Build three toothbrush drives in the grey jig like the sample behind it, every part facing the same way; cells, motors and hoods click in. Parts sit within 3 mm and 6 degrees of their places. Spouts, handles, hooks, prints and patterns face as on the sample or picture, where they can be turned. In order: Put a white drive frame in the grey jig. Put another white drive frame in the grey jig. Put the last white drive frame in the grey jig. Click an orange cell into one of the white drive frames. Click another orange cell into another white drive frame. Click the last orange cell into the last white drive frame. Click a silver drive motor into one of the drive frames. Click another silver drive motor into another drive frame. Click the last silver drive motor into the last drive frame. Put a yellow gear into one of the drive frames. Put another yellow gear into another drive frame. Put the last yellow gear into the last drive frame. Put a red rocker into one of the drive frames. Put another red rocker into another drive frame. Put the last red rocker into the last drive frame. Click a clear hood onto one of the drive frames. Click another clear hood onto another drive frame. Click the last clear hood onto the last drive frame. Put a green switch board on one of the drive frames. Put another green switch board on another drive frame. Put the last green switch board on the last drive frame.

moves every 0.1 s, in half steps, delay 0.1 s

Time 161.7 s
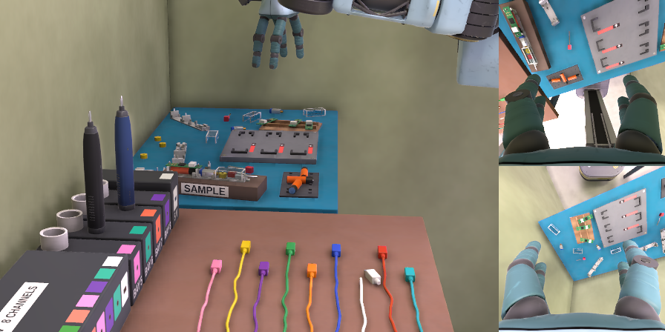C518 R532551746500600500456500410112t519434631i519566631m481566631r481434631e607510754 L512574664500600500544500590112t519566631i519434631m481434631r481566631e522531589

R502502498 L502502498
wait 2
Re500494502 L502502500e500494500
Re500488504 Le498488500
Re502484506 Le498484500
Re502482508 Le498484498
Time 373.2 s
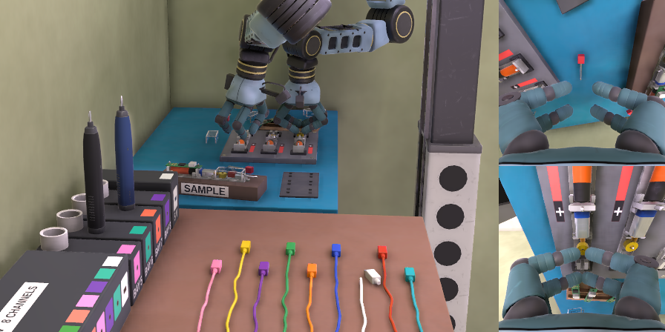C518 R527628713502599516400500510004t519491609i519512609m481507608r481494608e582570756 L492615660482598510454501411023t518520609i519480609m481480609r481519609e516540583

hold
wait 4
R500504502
hold
hold
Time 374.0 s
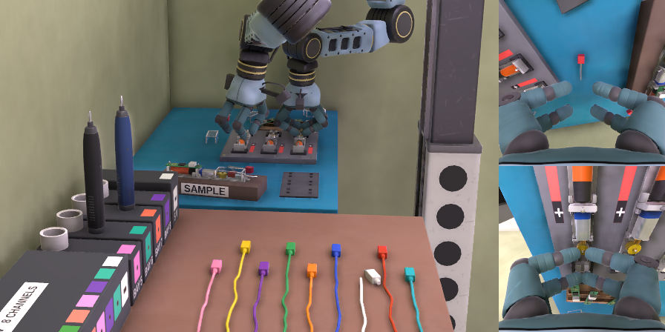C518 R527629713502599516400500510004t519491609i519511609m481507608r481494608e583570756 L492615660482598510454501411023t518520609i519480609m481480609r481519609e516540583

Rt500502499i500497498m500499499
Rt500501500i500499500m500499500r500501500
Rt500498500i500502500m500502500r500498500
Rt500496500i500504500m500504500r500496500
Rt500493500i500507500m500508500r500492500
Rt500490500i500509500m500511501r500489501
Rt500493500i500505500
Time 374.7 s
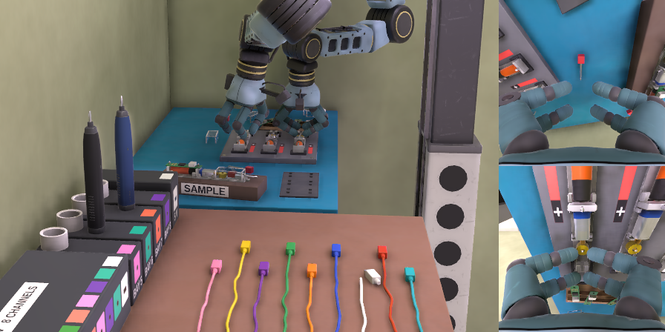C518 R527629714502599516400500510012t519487609i519515609m481511608r481490608e583570756 L492615661482598510454501411023t518520609i519480609m481480609r481519609e516540583

hold
Rr500497500
hold
hold
hold
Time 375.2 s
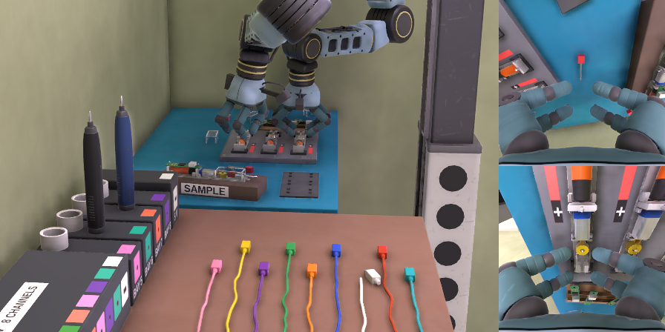C518 R527629714502599516400500510024t519480609i519520609m481519609r481480609e583570756 L492615660482598510454501411023t518520609i519480609m481480609r481519609e516540583

R500492506500504500500 L500504500t500499499i500501499m500501499r500499499
R499480516498512500500 L500510500t500498499i500504498m500504498r500496498
R494456542496532502500 L500522502t500499500i500502499m500502499r500498499
R489436573494554502500 L502532502t500498499i500504498m500504498r500496498
R484432605494580502500 L502544500t500500501i500499501m500499501r500501501
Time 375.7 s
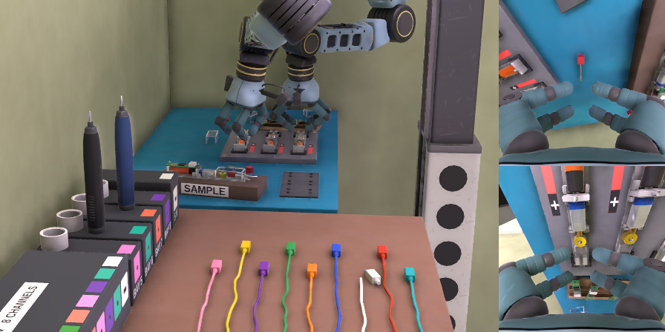C518 R526624718503599514402500521024t519480609i519520609m481519609r481480609e586569758 L492617661482598510454501411020t518518608i519483608m481483608r481517608e516541584

R479442629492598504500 L502550500i500499501
R474466641492610506500 L502544500
R472484645494616508500 L502532500
R468498643496616510500 L502518500
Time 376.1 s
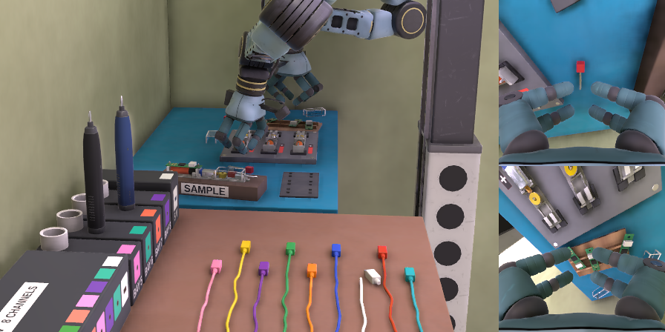C518 R523615736506600506424501565024t519480609i519520609m481519609r481480609e592567758 L492624661482598510455501411020t518518609i519482609m481482609r481517609e516544585

R468502639498614510500e490510462
R469504623498600510500
R474504601500584508500
R481504569502558506500
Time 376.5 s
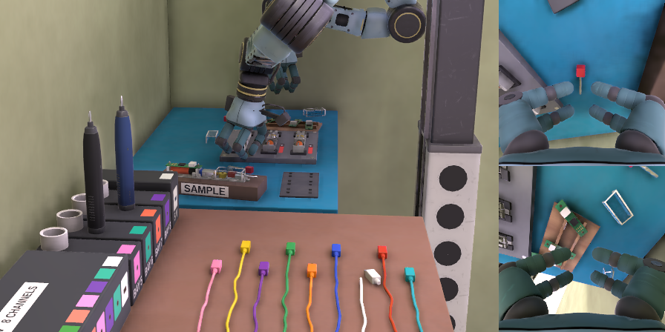C518 R517614760503600500482501598024t519480609i519520609m481519609r481480609e591568751 L492626661482598510454501411020t518518609i519482609m481482609r481518609e517544586

R490504540502534504500
R495502518502516502500
hold
hold
